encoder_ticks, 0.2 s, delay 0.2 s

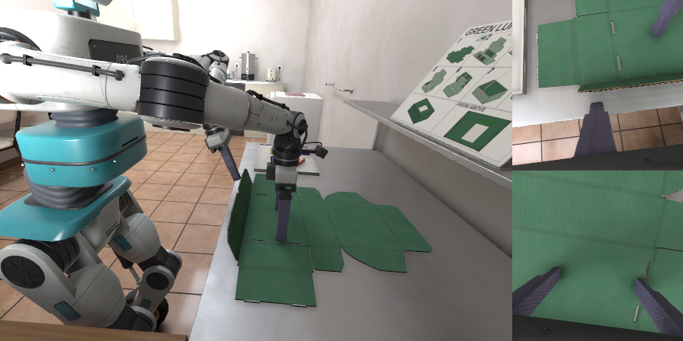R joints 87 8 -106 65 94 -74 57, 535 -38 15, 0 0 -100, -1 -100 0, 127. L joints 95 46 -120 135 50 -72 99, 392 172 38, 39 0 -92, 0 -100 0, 0. Torso joints 330. Camera 479 -612 398, -2 92 -39, 100 5 5
3037,2144,847,2787,3118,1204,2697,127,3134,2568,688,3584,2614,1234,3180,0,330

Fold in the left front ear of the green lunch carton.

3023,2142,841,2779,3113,1215,2687,128,3141,2560,682,3576,2620,1240,3182,0,328
